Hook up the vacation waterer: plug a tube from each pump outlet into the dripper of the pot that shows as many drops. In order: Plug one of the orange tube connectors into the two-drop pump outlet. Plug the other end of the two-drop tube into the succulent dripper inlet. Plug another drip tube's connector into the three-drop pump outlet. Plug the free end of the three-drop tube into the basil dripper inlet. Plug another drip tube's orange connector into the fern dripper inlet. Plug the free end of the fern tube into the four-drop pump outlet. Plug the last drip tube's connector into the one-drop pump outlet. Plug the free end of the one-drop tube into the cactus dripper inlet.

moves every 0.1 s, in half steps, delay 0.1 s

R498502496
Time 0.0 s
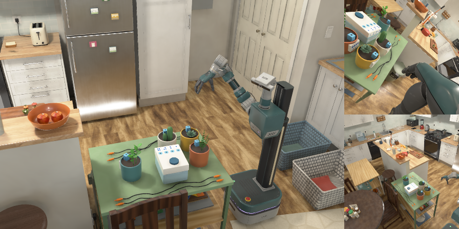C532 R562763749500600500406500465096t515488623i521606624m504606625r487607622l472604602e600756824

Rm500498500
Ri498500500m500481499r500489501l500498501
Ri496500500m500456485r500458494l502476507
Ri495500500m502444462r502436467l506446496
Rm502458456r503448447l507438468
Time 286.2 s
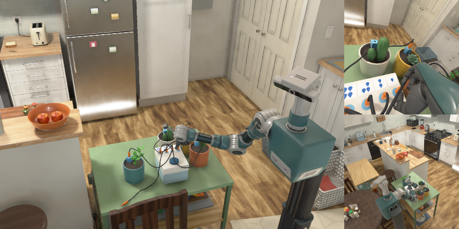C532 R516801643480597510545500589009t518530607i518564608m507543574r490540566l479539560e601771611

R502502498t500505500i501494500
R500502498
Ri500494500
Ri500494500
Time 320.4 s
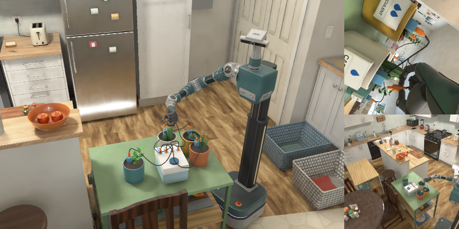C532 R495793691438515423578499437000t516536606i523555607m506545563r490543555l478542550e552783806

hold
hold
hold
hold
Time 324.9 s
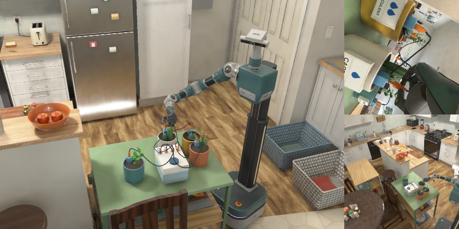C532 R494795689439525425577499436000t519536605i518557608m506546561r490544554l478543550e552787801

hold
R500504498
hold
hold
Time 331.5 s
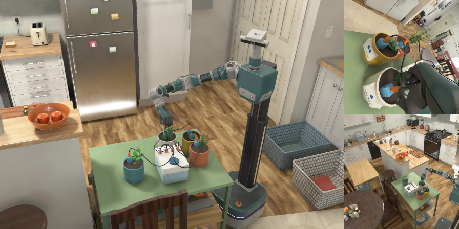C532 R495798690486597482577500436000t518538607i519557608m506544574r491540567l478539560e530762770

R498520496t502512492i503485492m500500497r500500497l501500497
R498522498t502519488i504481487m500500497
R498528498m500500497r500500497
R498534498m500500497r500500497l501500497
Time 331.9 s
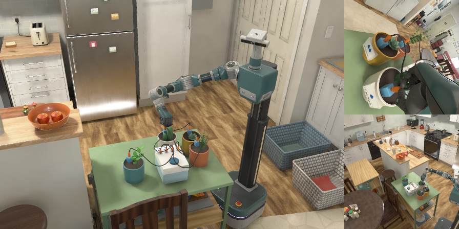C532 R495798689485597481577500436000t517537606i519555608m506544571r491540564l479539557e530762770

R498538498m500500497
R498542498t503519489i504482488m500500497r500500497
R498544498m500500497r500500497l500500498
R498544498
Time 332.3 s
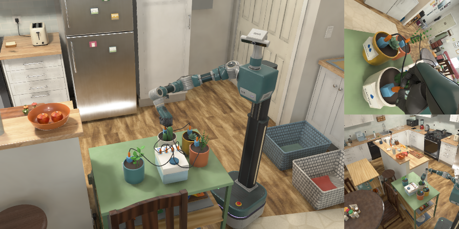C532 R495799690485597481577499436000t517536605i519555607m507544567r491540561l480539555e530762769

R498546498i504482490m500500497r499500497l500500498
hold
hold
Rm500501498r500501498l500501499
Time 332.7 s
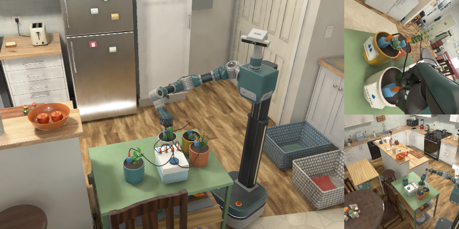C532 R495800689485597481577499437000t517536605i519555606m507544565r490540559l479539553e530763769

R492540502
hold
hold
R494530500r500501499l500501499
R496520500
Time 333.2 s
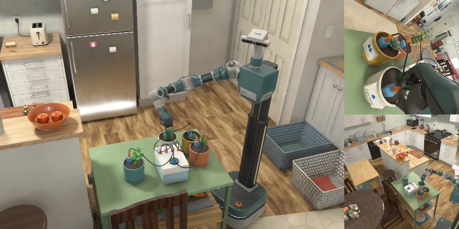C532 R496800689485597481577499437000t517536605i519555606m507545563r490541557l479540552e530763769

R496512500
R498506500r499501499l500501500
R498504498
R498506498
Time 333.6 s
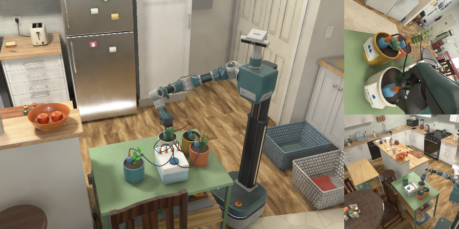C532 R496800689486597482577500437000t517537606i519555608m507545563r490542557l478542551e530763770

hold
hold
R498506498t503517489i504484489m500500501
R498504496t502508495i502494495m500499505r500500503l501498503
R500504496t501497499i500506499m500499506r500499504l501498506
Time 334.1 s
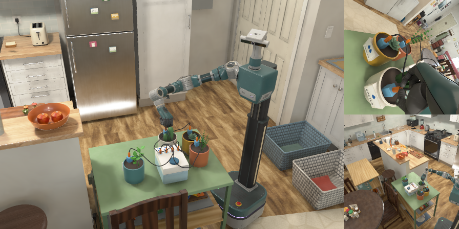C532 R496800689486597482577500437000t517537607i519555608m507545563r489543556l478542551e530763770

R500502496t500492502i498511500m500498508r500498505l501498507
R502490498t499490502i498512500m499499509r500499504l500499505
R502478498t499493501i498507501m499500509l500499503
R502466498t500498499m499501507r500500502
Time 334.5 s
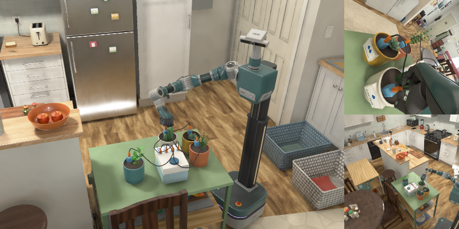C532 R496798689486597483577500436008t518530608i518564608m506543571r490541562l479540558e530763770

R502458500m500501502r500500502l501500501
R502456500i500499500m500500499r500500502
R502458500
R502476498m500500498
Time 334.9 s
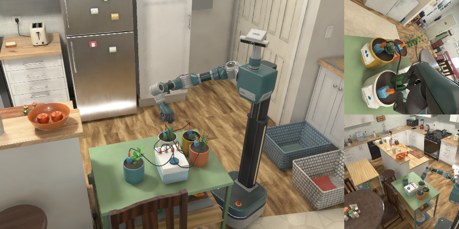C532 R497789690486597482577500436012t517528607i517567608m506544576r490541564l479539559e529759771

R500496498r500499501
hold
hold
R502486506t500497500i500503500
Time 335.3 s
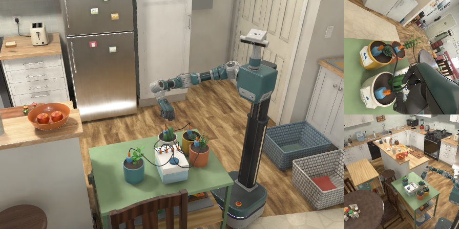C532 R497786690486597482577500436011t517528607i517566608m506543574r490540566l479539559e529758771

R505466516t499491502i499508500
R508450533t498489501i499511499
R511444549
R515442561t499496499e504476576
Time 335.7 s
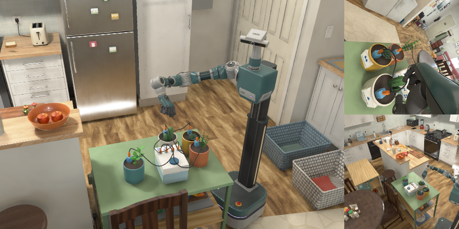C532 R498779695485597482577500436022t517521608i517573608m506543574r490540566l479539559e528756775

R518444569e507474583
R518446571
R516450565
R515460553
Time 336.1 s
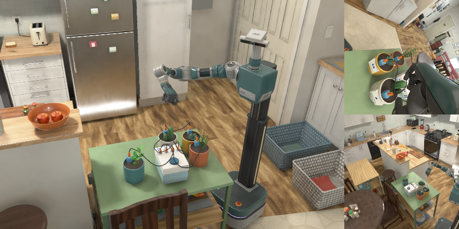C532 R502764712485597482577500436028t516517607i516577607m506543574r490540566l479539559e529750791

R510470539
R505484520
hold
hold
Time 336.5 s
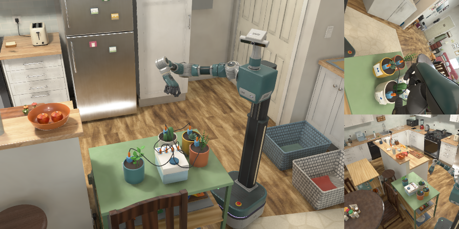C532 R504758720485597482577500436028t516517607i516577607m506543574r490540566l479539559e530748795

hold
hold
hold
hold
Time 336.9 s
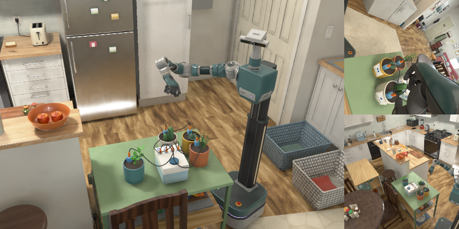C532 R504758720486597482577500436028t516517607i516577607m506543574r490540566l479539559e530748795

hold
hold
hold
hold
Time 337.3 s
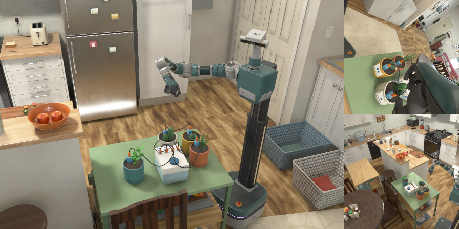C532 R504758720486597482577500436028t516517607i516577607m506543574r490540566l479539559e530748795

hold
hold
hold
hold
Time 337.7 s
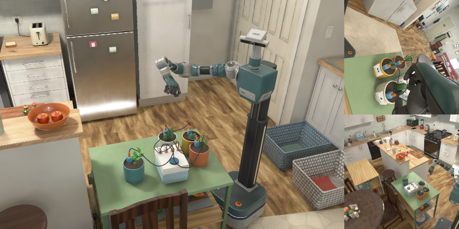C532 R504758720486597482577500436028t516517607i516577607m506543574r490540566l479539559e530748795

done
